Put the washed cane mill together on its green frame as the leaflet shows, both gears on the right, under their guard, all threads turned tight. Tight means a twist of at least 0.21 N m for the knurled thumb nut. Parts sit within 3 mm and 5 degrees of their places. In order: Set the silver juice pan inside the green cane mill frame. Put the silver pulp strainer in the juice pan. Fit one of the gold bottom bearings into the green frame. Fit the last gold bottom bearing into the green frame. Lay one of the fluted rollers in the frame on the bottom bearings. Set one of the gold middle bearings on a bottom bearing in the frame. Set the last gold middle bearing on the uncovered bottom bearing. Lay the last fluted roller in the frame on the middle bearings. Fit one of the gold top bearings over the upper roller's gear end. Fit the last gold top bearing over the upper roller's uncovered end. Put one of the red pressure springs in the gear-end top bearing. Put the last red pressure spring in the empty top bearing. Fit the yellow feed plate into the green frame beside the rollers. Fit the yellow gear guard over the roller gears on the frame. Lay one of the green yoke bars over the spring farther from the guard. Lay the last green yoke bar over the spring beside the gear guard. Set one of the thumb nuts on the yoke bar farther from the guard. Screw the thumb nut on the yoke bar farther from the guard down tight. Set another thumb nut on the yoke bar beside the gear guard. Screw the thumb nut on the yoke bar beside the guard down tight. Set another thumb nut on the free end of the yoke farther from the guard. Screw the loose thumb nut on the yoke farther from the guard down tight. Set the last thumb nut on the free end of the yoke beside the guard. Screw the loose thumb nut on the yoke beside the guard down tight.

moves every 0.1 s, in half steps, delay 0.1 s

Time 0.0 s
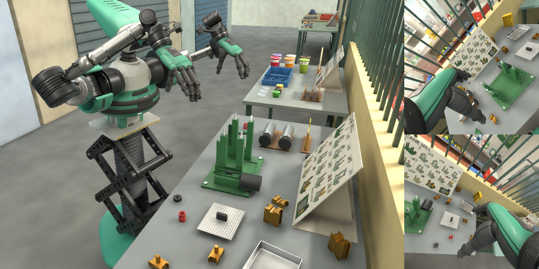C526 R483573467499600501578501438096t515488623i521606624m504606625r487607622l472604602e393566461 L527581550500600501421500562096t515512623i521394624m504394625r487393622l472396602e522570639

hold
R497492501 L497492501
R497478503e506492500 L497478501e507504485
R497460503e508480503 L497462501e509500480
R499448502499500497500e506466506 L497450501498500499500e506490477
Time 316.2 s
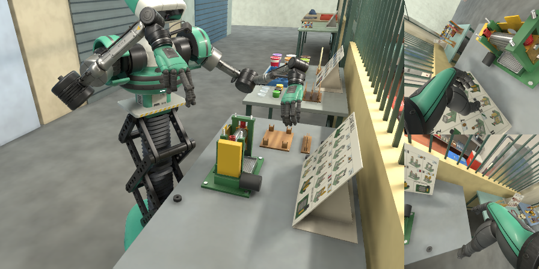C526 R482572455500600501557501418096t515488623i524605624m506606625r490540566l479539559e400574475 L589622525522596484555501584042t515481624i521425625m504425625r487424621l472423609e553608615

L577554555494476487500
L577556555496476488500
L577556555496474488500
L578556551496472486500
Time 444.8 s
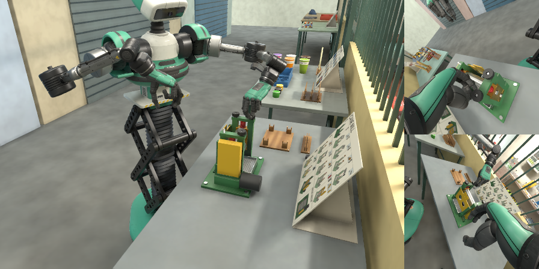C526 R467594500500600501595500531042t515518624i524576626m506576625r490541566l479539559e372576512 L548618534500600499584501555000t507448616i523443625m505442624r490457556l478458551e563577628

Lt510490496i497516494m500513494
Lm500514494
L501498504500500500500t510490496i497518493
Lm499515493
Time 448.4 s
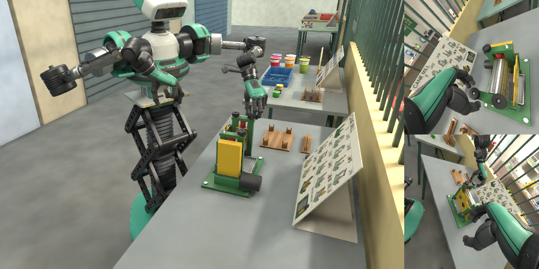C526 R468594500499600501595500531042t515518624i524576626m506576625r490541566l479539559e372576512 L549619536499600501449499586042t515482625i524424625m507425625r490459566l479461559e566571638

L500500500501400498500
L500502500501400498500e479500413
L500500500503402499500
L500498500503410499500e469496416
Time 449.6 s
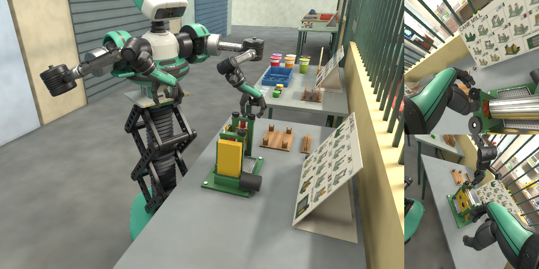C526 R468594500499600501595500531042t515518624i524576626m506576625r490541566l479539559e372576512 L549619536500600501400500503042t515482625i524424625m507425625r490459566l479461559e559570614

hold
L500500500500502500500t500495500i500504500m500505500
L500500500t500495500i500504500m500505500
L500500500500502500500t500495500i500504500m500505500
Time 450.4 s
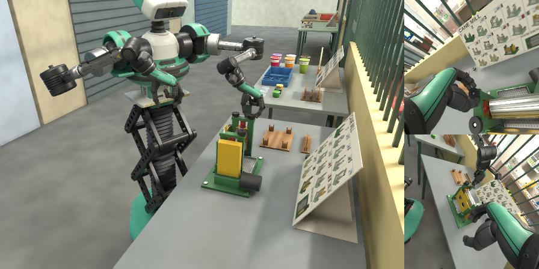C526 R468594500499600501595500531042t515518624i524576626m506576625r490541566l479539559e372576512 L549619536500600501400500505024t516473625i524434625m507434626r490459566l479461559e559569614

L500500500500506500500i500505500
L499500502502524501500i499500500
L499498502502544501500t500488497i499504498m499506498r500500499l500500499
L499498502500556500500t501478494i498509497m499510497r500500497l501500497
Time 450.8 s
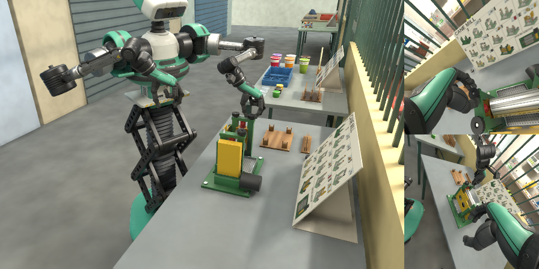C526 R468594500499600501595500531042t515518624i524576626m506576625r490541566l479539559e372576512 L549619536500600501401500517024t516474624i524435626m507434625r490459566l479461559e560569616

L501498503500558500500t502470489i498514495m499514494
L502498501500556500500t500470489i498515495r500500497
L502498501499556502500t497471489m500512495r500500497l501500498e515494551
L500498500497558501500t493472489l500500498
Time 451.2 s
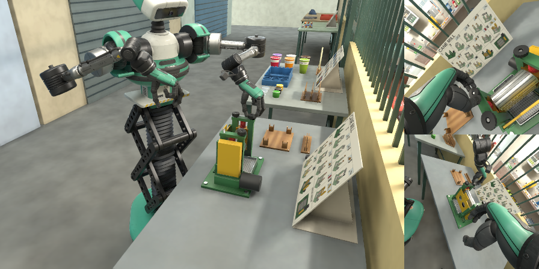C526 R468594500500600501595500531042t515518624i524576626m506576625r490541566l479539559e372576512 L549619537500600502419499559019t525470624i523435625m505438624r490459562l479461556e564568629

L499498497497558501500t490472489m500510496r500500497l500500498
L497498497499558502500t486472488i498517494m501508496r500500497l500500498
L497498497500558500500
L497498495499560502500t487472488r500499497l500499498
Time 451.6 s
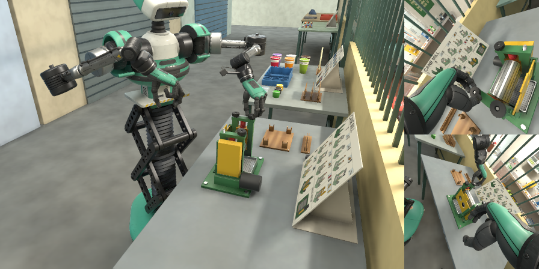C526 R468594501499600501595500531042t515518624i524576626m506576625r490541566l479539559e372576512 L550619537501600502446499584018t525470624i523434625m504440624r491460559l479461554e565569636

L496498494499560502500t486473489
L494496494497560501500t484473488m501505497e502496520
L491496495497556501500t481473488i499519494r499499499l500499499
L489496494499544502500t479473488i499520493m502502498
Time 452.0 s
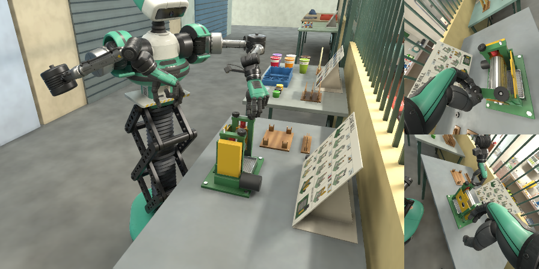C526 R468594501499600501595500531042t515518624i524576626m506576625r490541566l479539559e372576512 L551619537501600501484499599017t524470624i522433625m505443623r491459557l479460552e566569642

L487496494499532502500t491474489m501500500r499499499l500499499
L484498499501524503500t512482494i498519494m500506498r500499499l500499499
L489498507502520501500t512493499m499509497
L491498509502520501500t510494499m499511496
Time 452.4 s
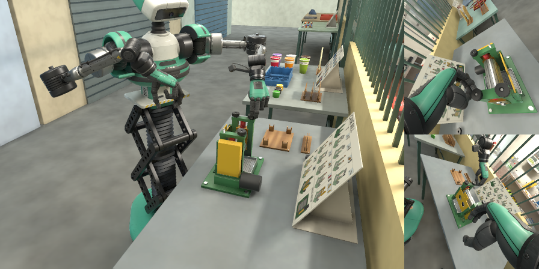C526 R468595499499600501595500531042t515518624i524576626m506576625r490541566l479539559e372577512 L550619535501600500507500600000t508447616i523440624m506441624r490457556l478458551e566570642

L490500511501522503500t509493498i498515495m499513495
L490502511501536503500t509492497i498516495
L490502511504550501500m499514494
L487504513504556501500t509490496i498518494m499514493
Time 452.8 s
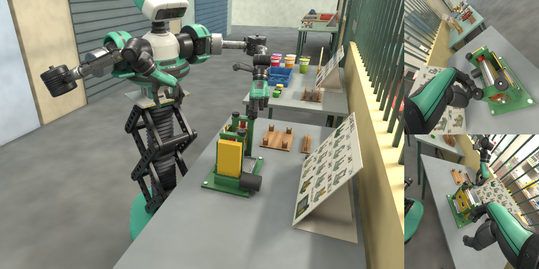C526 R468595500499600501595500531042t515518624i524576626m506576625r490541566l479539559e372577512 L551618535501600500532500595000t509448617i523439626m506442625r490457556l478458551e566571641

L489504513503556503500i498519493m500514493
L491504514503542503500t510488495i498519493m500514493e497506478
L493506515504528501500i497520493m500515493e497502482
L492506516504522501500e498502487
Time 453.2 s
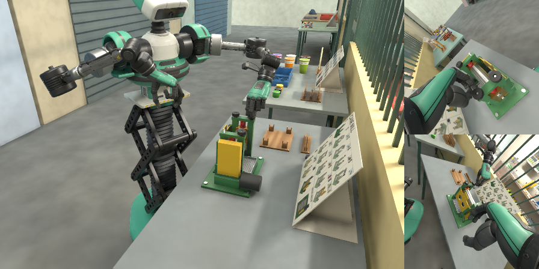C526 R468595500499600501595500531042t515518624i524576626m506576625r490541566l479539559e372576512 L550618534501600499557500582000t508448617i524439626m506442625r490457556l478458551e566573637

L492506516504522501500t509487494
L494506517506522502500i498521492m498516492
L494506517506520502500
L494506517504520501500
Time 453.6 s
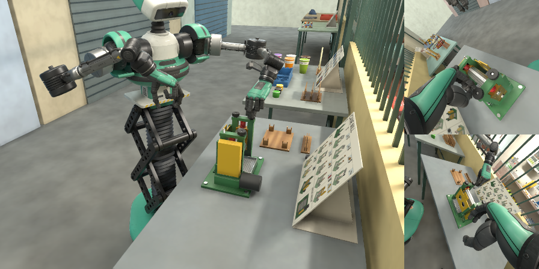C526 R468595500499600501595500531042t515518624i524576626m506576625r490541566l479539559e372576512 L550618534500600499569500573000t508449618i523439627m505443626r490457556l478458551e565573634

L494506519504520499500
L497506520504520499500t510486493
L502506520506520502500
L502506520506522502500
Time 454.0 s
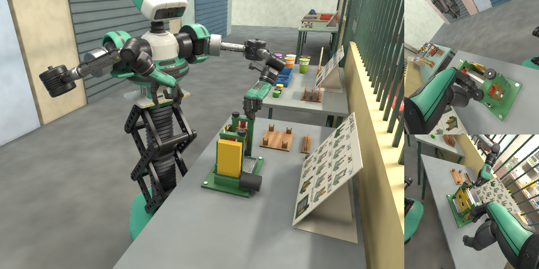C526 R467595499500600501595500531042t515518624i524576626m506576625r490541566l479539559e372576512 L549618534500600499579500561000t508448618i524442626m503443626r490457556l478458551e564574630

L504506520504520499500
L504506520504512499500
hold
hold
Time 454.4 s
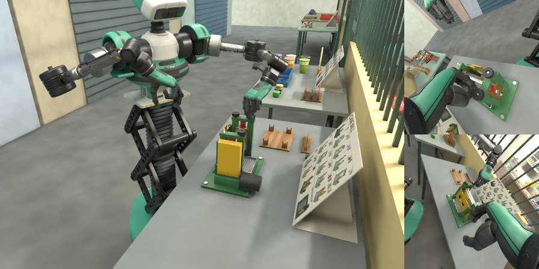C526 R467595499500600502595500531042t515518624i524576626m506576625r490541566l479539559e372576512 L548618534500600499584500555000t509448618i524442626m503443626r490457556l478458551e564574627

L502498507500500500500
hold
hold
Lt504489494
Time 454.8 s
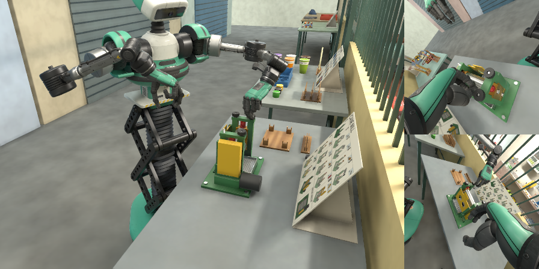C526 R467594500499600501595500531042t515518624i524576626m506576625r490541566l479539559e372576512 L548618533501600498584501555000t515444617i524443626m504453621r490457556l478458551e563575627

Lt503491495
L501498504500500500500m501505497
L501498504t503491495i496518493
hold
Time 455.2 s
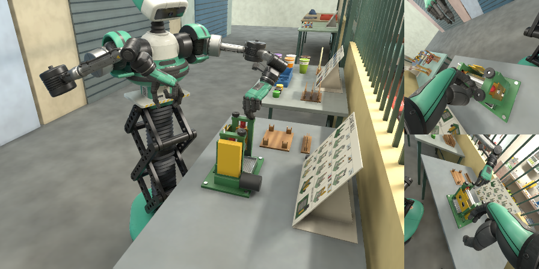C526 R467594500500600501595500531042t515518624i524576626m506576625r490541566l479539559e372576512 L548618533501600497584501555000t516444617i524444626m504454620r490457556l478458551e563575627

Lt502491494
hold
L501498503500500500500m501505498
L501498503i496516494
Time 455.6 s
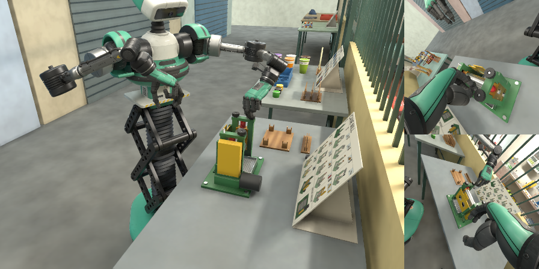C526 R467594500500600501595500531042t515518624i524576626m506576625r490541566l479539559e372576512 L548618532501600496584501555000t516444617i525445626m505454621r490457556l478458551e563575627

Lt501491494i496515494
hold
Lm499505497
Lt499491493i495514495
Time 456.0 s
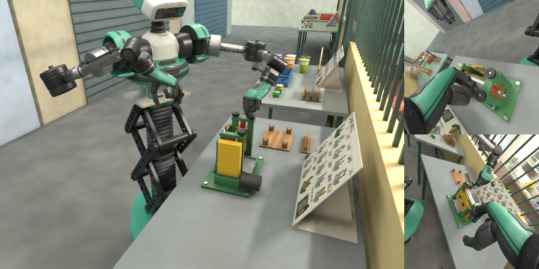C526 R467594500499600501595500531042t515518624i524576626m506576625r490541566l479539559e372576512 L548618532501600496584501555000t517444617i527446626m505455621r490457556l478458551e563575627

L502500507
L505502516506500500500t500501499i497508498m501497501r500500501l500501501
L509506530510502501500t499522507i498491501m501484505r500502506l501502503
L511506531510502501500t498534509i499479502m500474506r500502505l500501505
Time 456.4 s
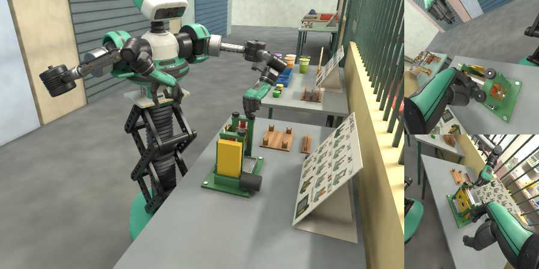C526 R467594500500600501595500531042t515518624i524576626m506576625r490541566l479539559e372576512 L548618533501600498584501554000t516440613i528445627m504457619r490458556l478459551e563575627

L508504520t497540509i498480501m501471506r500502508l501502507
Lt497536507i499483500m501476503
L502508507t499532506i498494499m502487501r500500504l501501504
Lt501534506m501497500
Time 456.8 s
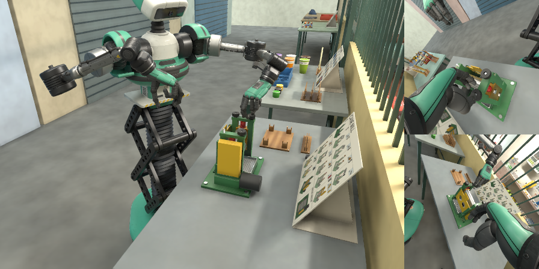C526 R467594500500600501595500531042t515518624i524576626m506576625r490541566l479539559e372576512 L548617536500600499584500554024t514462618i526423628m506425626r490460565l479461558e564575628

Lt502535505i499502499r500500501
Lt503535504i499501499
Lt504535504i499501499m500501500
L516512514503496499500t505535504i499501499
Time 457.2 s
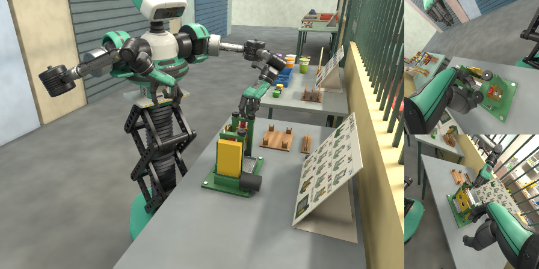C526 R467594500500600501595500531042t515518624i524576626m506576625r490541566l479539559e372576512 L547617535501600499585500553032t514471621i525424626m506424626r490460566l479461560e563574627

L510514508502466501500t502514501
L502502501500426500500t498489501
L496498501500406500500t497483500e512480565
L494496500498402499500t498486500
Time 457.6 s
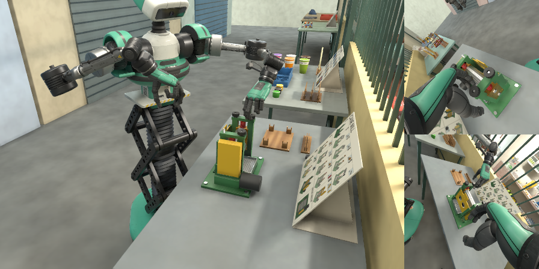C526 R468594500499600501595500531042t515518624i524576626m506576625r490541566l479539559e372576512 L550619537501600501560498580053t517493625i524425626m506425626r490460566l479461560e565574634

L496496501498404499500
L497500501497408501500t499497500
L501500498497432501500
L501500498500466500500
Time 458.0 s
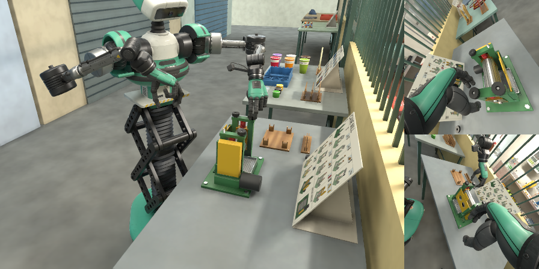C526 R468594500499600501595500531042t515518624i524576626m506576625r490541566l479539559e372576512 L549619537500600501493499600043t515483625i524425626m506425626r490460566l479461560e566570643

L500498500501488498500t500499500
hold
hold
Lt500499500i500501500m500501500
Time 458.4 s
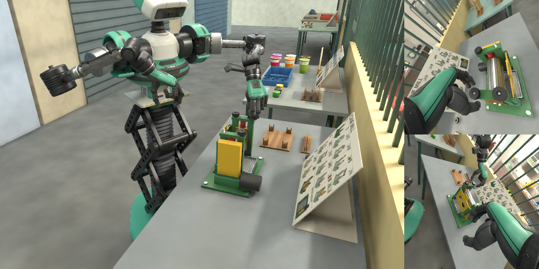C526 R467594500499600501595500531042t515518624i524576626m506576625r490541566l479539559e372576512 L549619537501600501487499599042t515482625i524425626m506425626r490460566l479461560e566569643

L497500501t500494500i500506500m500506500
hold
Lt500494500i500506500m500506500
Lt500495500i500506500m500506500
L499500502497502501500t500495500i500506500m500506500
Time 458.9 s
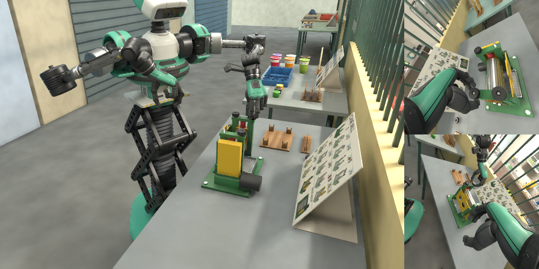C526 R468594500499600501595500531042t515518624i524576626m506576625r490541566l479539559e372576512 L549619537501600501487499599029t515476625i524432626m506431626r490460566l479461560e566569643

Lt500495500i500506500m500506500
L499500502500502500500t500494499i500501499m500500499
Lt501489497i499507498m500507497r500500499l500500499
L500500500500502500500t502478492i498512496m499512494r500500497l500500497
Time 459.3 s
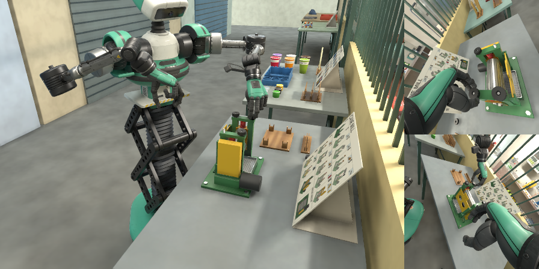C526 R468594500499600501595500531042t515518624i524576626m506576625r490541566l479539559e372576512 L549619537500600500488500599024t515473625i524435626m506434626r490460566l479461560e566570643

L500500500500506500500t503470488i497517495m499517493l501500497
L500500500500524500500i497516494r500500497
L500498500500544500500r500500497l501499497e500496500
L500498500500554500500i498516494
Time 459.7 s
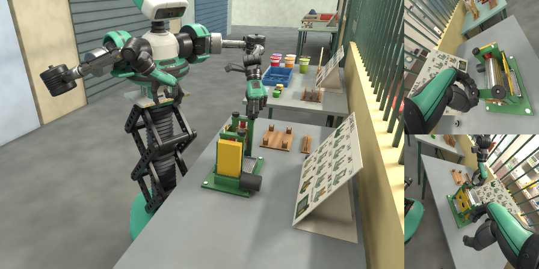C526 R468594500499600501595500531042t515518624i524576626m506576625r490541566l479539559e372576512 L549619537501600500497500600020t516471624i524436625m505435625r490460563l479461557e566570643

L500500500500556500500t500471488r500500497
L499500502500558500500t497471488r500500497l500500498
L497500501500558500500
L497500501500558500500t492472489m501512495r500499498l500500498
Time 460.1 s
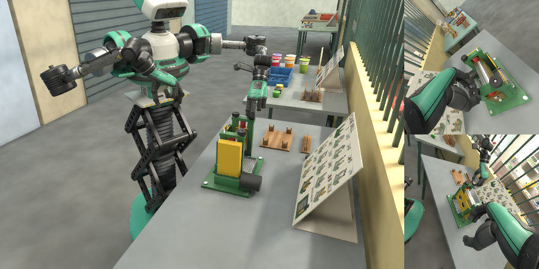C526 R468594500499600501595500531042t515518624i524576626m506576625r490541566l479539559e372576512 L549619537500600500536500593018t523470624i524436625m505438625r490460560l479460554e566571641

L497500503500558500500t489472488i497517494r500499498l500499498
L497500503502558501500
L497500503503554499500t484473488r499499499e492504455
L498500506503536499500
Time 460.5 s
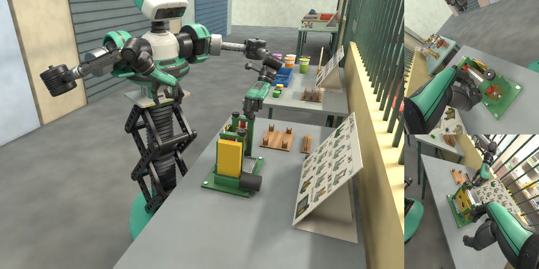C526 R468594500499600501595500531042t515518624i524576626m506576625r490541566l479539559e372576512 L549619536500600500574500568016t529468623i523436625m504439624r491459557l479459551e565574632

L498500506502516501500t479474489r499499499l500499499
hold
hold
L499498502500500500500i499517494r500498499
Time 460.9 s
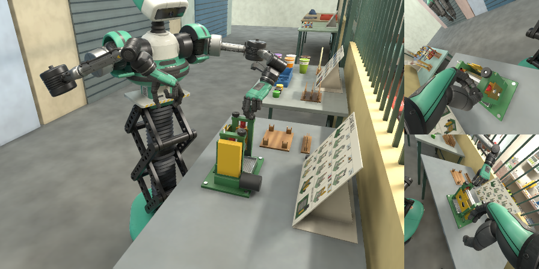C526 R468594500499600501595500531042t515518624i524576626m506576625r490541566l479539559e372576512 L549619536500600499580501560014t530467623i523436625m504439624r490458556l478458551e564574631

hold
hold
hold
L500500500500500500500t478475489i497515495m502511494
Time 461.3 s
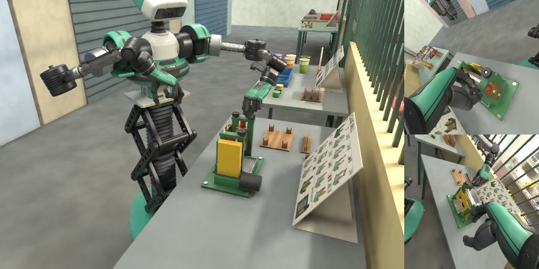C526 R468594500499600501595500531042t515518624i524576626m506576625r490541566l479539559e372576512 L549619536500600498579501561014t530466623i525437625m504439625r490457555l478458550e564574631

hold
hold
hold
Lt481476490i497514496m501511495
L499498504503508499500t492488497i499507498m501505498
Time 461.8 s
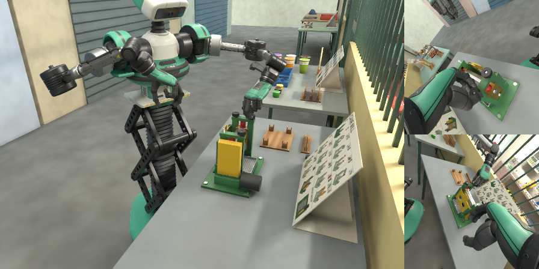C526 R468594500499600501595500531042t515518624i524576626m506576625r490541566l479539559e372576512 L549619536500600498578501562014t530467623i525437625m504439624r490457555l478458550e564574632

L498498506504510499500t500501500i500499500m500499500
L497498503504508499500
Lt499503500i500499500m500498500
L498498506i500498500m500497500
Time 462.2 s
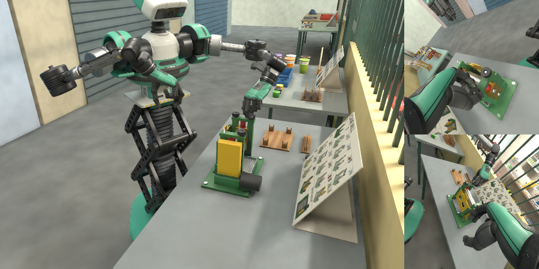C526 R468594500499600501595500531042t515518624i524576626m506576625r490541566l479539559e372576512 L549619536500600499580500560016t532467623i525435626m504438624r490457555l478458550e564574631

Lt498503500i500497500m500497500
Lt493510501i499491500m501491500r500501502l500500503
Lt489512502i499491500m501488500r500502506l500501503
Lt489510501m502490500r500502504l501502506
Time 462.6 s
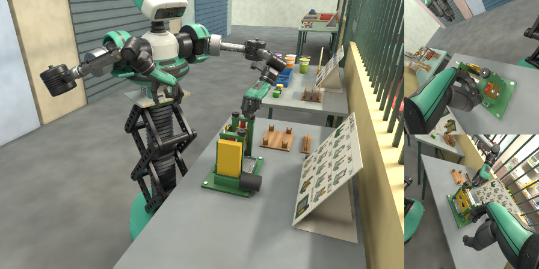C526 R467594500499600501595500531042t515518624i524576626m506576625r490541566l479539559e372576512 L549619537501600500581500559025t529472623i525431626m504433625r490457556l478458551e564574631

Lt492505501m502497501r500502506l500501503
L498494499t495502500m501501500r500501505l501502503
L500478500l501501503
L502460501500498500500t498502500i499498500m500499500
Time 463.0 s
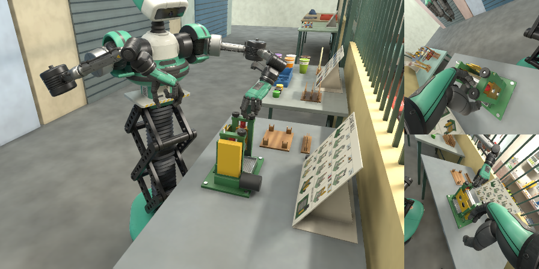C526 R468594500499600501595500531042t515518624i524576626m506576625r490541566l479539559e372576512 L549618537501600500581500559042t516482625i524424626m506425625r490460564l478461557e564574630

L516456501500486500500m500498500r500500502
L534466501500470500500l500500501
L554490503500452500500l500500501
L568518506500442500500e507494542
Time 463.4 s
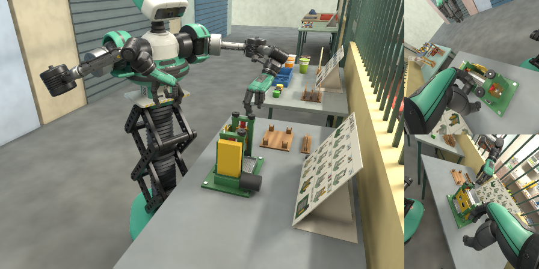C526 R467594500500600501595500531042t515518624i524576626m506576625r490541566l479539559e372576512 L552611537501600500574499567045t515483625i523423626m506423625r490460566l479461559e565571632

L575536510500436500500
L575542515498436499500
L575550516498436499500
L575556516498436499500
